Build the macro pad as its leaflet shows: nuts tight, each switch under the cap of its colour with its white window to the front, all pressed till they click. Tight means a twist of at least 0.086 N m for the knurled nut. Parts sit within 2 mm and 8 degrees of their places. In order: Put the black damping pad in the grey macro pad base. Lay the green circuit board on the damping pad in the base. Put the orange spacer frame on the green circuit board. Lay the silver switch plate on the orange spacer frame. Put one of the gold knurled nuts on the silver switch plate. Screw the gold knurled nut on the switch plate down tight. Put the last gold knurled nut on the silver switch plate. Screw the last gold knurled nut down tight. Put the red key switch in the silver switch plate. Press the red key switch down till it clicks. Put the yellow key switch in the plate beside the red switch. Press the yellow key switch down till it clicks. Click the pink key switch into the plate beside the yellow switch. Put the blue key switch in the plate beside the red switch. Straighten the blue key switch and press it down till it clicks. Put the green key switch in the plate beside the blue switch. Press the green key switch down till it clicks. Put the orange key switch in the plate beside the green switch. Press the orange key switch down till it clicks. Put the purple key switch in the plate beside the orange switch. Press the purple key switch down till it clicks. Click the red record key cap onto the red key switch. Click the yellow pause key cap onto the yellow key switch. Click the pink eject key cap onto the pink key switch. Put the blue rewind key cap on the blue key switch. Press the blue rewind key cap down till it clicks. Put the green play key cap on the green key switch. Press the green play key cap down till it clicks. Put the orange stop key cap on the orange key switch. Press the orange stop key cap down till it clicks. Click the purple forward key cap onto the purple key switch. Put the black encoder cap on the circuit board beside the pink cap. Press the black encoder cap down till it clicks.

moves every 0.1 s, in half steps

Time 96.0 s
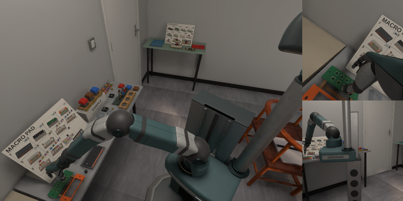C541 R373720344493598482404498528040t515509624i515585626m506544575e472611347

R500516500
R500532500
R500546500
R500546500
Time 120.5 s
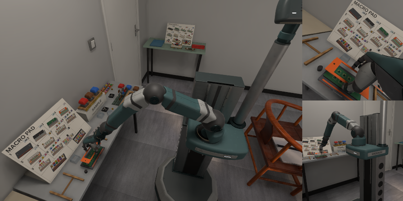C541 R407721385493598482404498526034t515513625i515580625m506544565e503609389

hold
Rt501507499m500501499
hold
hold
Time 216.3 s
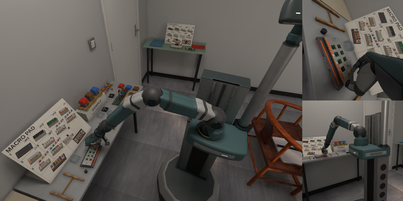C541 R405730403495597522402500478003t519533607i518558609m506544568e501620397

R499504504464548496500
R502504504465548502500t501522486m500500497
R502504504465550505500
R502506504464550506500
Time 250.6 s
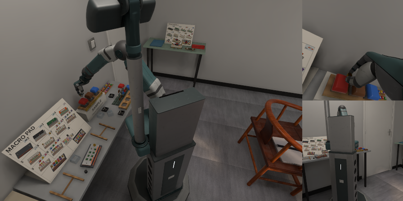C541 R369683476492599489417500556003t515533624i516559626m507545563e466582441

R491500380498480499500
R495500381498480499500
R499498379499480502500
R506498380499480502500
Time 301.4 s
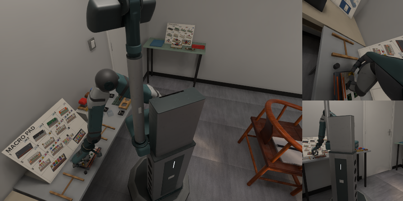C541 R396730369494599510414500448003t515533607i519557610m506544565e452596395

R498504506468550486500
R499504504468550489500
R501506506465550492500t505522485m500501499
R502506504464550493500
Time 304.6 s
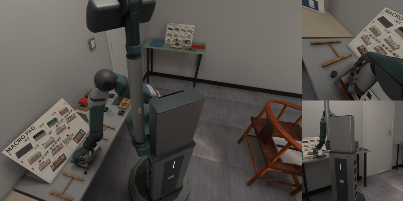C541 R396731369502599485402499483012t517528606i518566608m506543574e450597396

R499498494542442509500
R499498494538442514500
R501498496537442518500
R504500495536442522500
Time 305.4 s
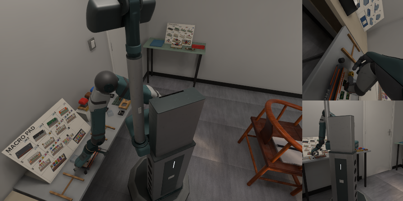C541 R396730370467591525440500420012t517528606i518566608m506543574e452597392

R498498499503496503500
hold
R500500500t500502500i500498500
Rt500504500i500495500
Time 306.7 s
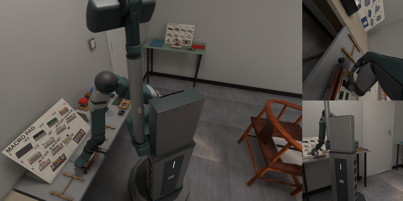C541 R396730369466591525441500419004t517531606i518557608m506543572e452597392

Rt503521488m500500497
Rt502516491i504483488m500500497
R498500499491514492500t502517490i504482487m500500497
R497500500480532478500t503519488i505480485m500500497
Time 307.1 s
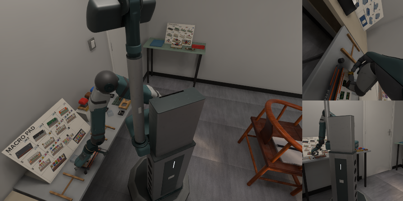C541 R396730370471593523436500423003t516532607i518558609m506543569e452597393

R496500502473544473500t504520487i505479484m500500497
R495500503471548473500m500500497
R495502503470550477500m500500497
R497502503469550482500
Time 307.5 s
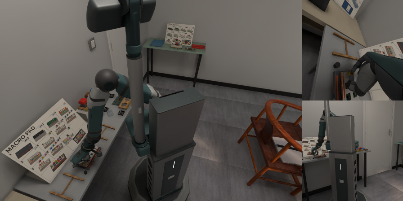C541 R396731370495599509414500450003t516533607i518558609m507543565e452596395

R497502503468550486500
R499504504468550489500m500501498
R500504503466548490500
R500504503465548492500
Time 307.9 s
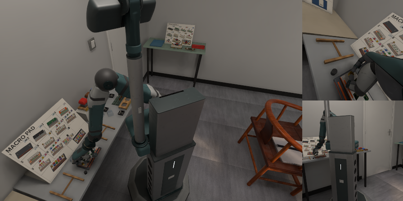C541 R397730370502599486402500482003t517533607i518558609m507544563e451596396

R500506503461550496500
R502506504459550499500
R502506501469534500500
R500506500487516500500
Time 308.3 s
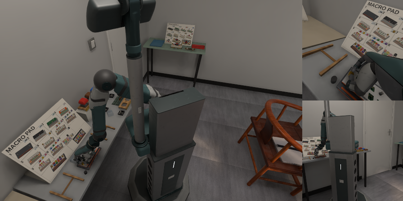C541 R397730370496593463401500511003t517533607i518558609m507544563e449598397

R500504500497504500500
hold
hold
R500500500
hold
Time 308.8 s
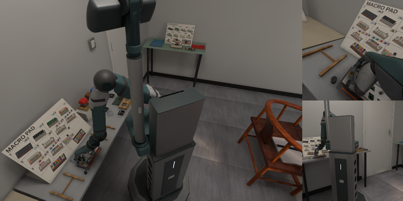C541 R397730370496593463401500511003t517533607i518558609m507544563e449598397

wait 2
Rt503517491i504483489m500501500
R500502497t501506497i501494497m500501500
R500504497t500499500i500501500m500499500
Rt500496500i500503500m500499500
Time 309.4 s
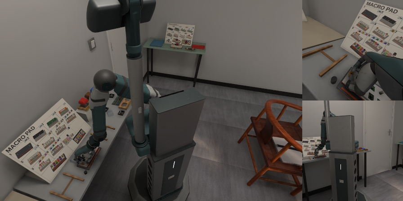C541 R397730370496593463401500511004t517532607i518558609m507544563e449598397

Rt500494500i499506500
Rt500492500i499510499m500499505
R501502498t500496499i499507499m500500507
Rt500500499i500503499m500501508
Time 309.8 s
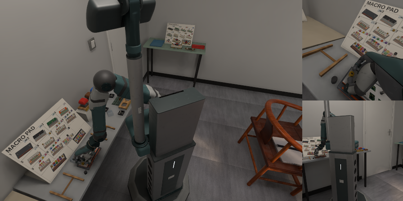C541 R397731369496593463401500511015t517525607i517567608m507543568e449598397

R500500500503496500500m500500506
R498498499521478500500t500502500i500499500m500500505
R498496496538456501500
R498496493544444503500
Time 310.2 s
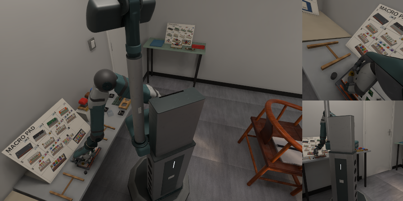C541 R397731369501597476400499495013t517527606i517566608m507543574e450597396

R498498493543442508500
R501498496541442511500
R501498496538442514500
R502498494536442520500
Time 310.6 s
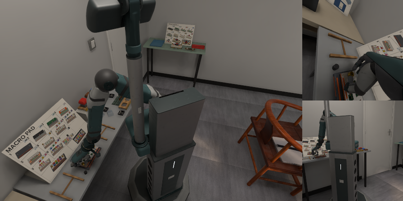C541 R396731370495600509413500451012t517527606i517566608m507544574e452596395

R504500495535442524500
R505500497535442530500
R505500497533446533500
R504500495520466522500
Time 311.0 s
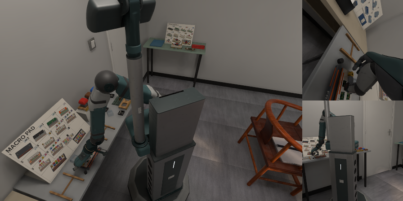C541 R396730369468592525439500421012t517527606i517566608m507544574e452597393

R501502498508486509500
R500500500
hold
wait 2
Rt500504500i500495500
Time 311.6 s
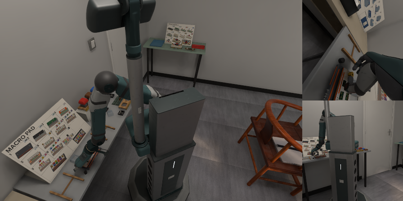C541 R396730369466591525441500419012t517527606i517566608m507544574e452597392

hold
R500500500i500495500
Rt500503500i500495500
Rt500497500i501495500
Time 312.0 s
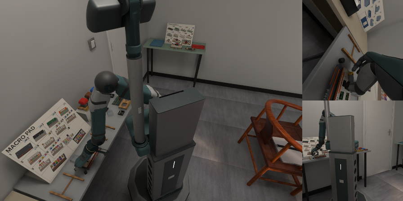C541 R396730369466591525441500419006t517531607i518561608m507544574e452597392

Rt500497500i501495500
Ri501495500
Ri500495500
Rt500504499i500496498
Rt501513494i502489492m500500498
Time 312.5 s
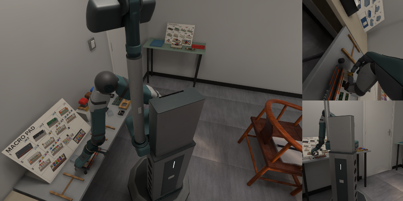C541 R396730369466591525441500419006t517528607i518556609m507544574e452597392

Rt502521490i504482486m500500497
Rt503522488i505479484m500500497
R500502500494510492500t503523486i504477482m500500497
R496502502483528480500i505476482m500500497
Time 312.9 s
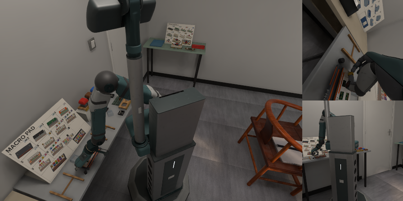C541 R396730369468592525439500421003t517532607i518557609m507544571e452597392

R495502503473544473500m500500497
R495502503471548473500m500500497
R496502505470550477500
R496504505470550480500i506476481m500500497
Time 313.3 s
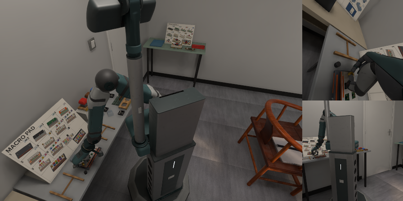C541 R396730369492599512417500444003t517532608i518557610m507544567e452596394

R499504504469550484500
R499504504469548487500m500500497
R499504504466548490500
R502506504465550492500
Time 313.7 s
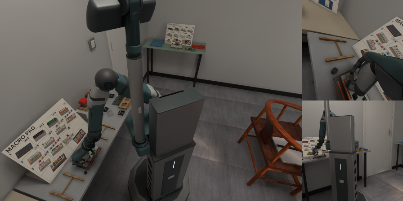C541 R396730369502600491403500476003t517532608i518557610m507544564e451596396

R502506504463550495500m500501499
R502506504460550498500
R502506504466540500500
hold
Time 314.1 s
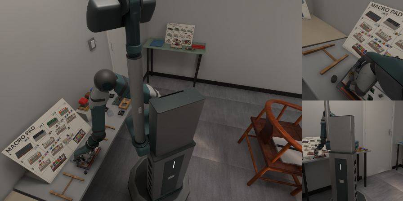C541 R397730369497594465400500508003t515533607i518558610m507545563e450598397

hold
R500506500498502499500
hold
hold
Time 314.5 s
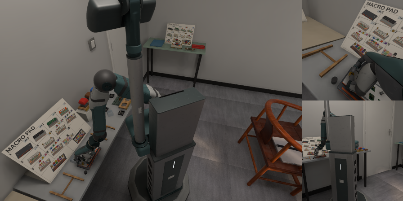C541 R397730369496593463401500511003t515533607i518558610m507545563e449598397

R500500500
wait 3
Rt505519488i505478483
R500502500t502508496i502490494
R500506500t500499500i500501500
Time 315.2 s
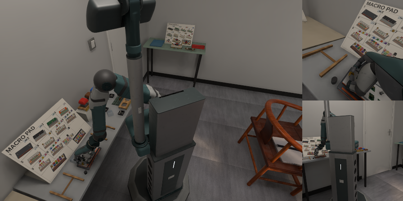C541 R397730369496593463401500511003t515533607i518558610m507545563e449598397

Rt500497501i500503500
Rt499495501i499505500
Rt500491501i499511498m500499504
Rt501492499i499508498m500498507
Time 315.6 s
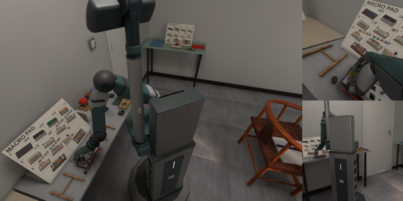C541 R397731369496593463401500511014t515526608i517565609m507544565e449598397

Rt502499498i500504498m500498508
R500500500502498501500t502503499i500499499m500500506
R500498497517480501500m500501504
R498498496536458501500m500501503
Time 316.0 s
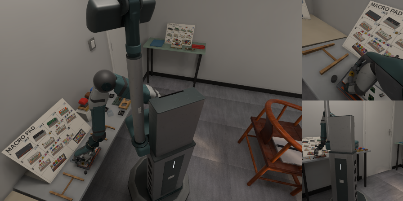C541 R396731369498595470400499502013t517527607i517566608m507543573e449598397

R498496496546446502500
R498498496543444505500
R499498494541442511500
R501498493538442514500
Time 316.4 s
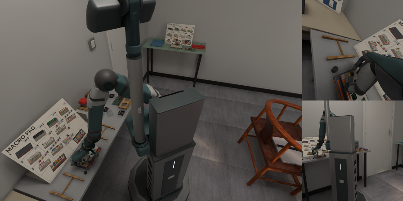C541 R396731370499600501408499462012t517528607i517566608m507544574e451596396

R502498494537442518500
R504500495536442522500
R505500497535442530500
R505500497534444534500
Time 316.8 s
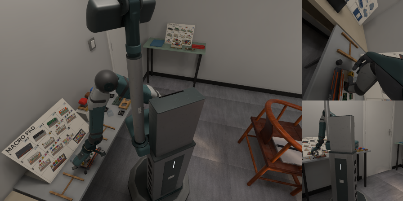C541 R396731370476595522431499427012t517528607i517566608m507544574e452596394

R504500495524462525500
R503500497511482512500
R500500500
hold
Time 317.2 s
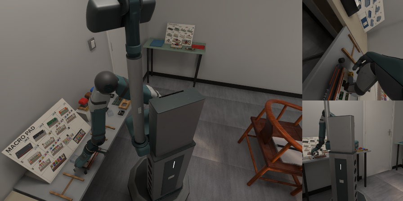C541 R396731369465590525441500419012t517528607i517566608m507544574e452597392

hold
hold
Rt500504500i500495500
hold
Ri500495500
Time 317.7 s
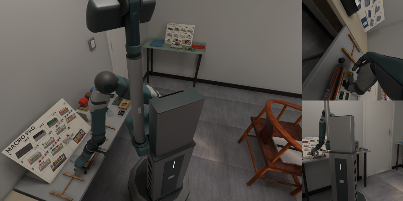C541 R396731369466590525441500419007t517530607i518562608m507544574e452597392

Rt500500499i501495500
Rt500497499i501495500
Ri501495500
Rt500498500i500495500
Ri500497500
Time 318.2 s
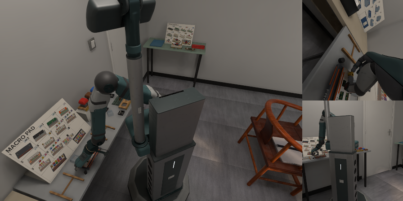C541 R396730369466590525441500419007t517528606i519557608m507544574e452597392

Rt500504499i500496497
Rt501512496i502490493m500500497
Rt502519491i504483487
Rt503521489i505480485m500500497
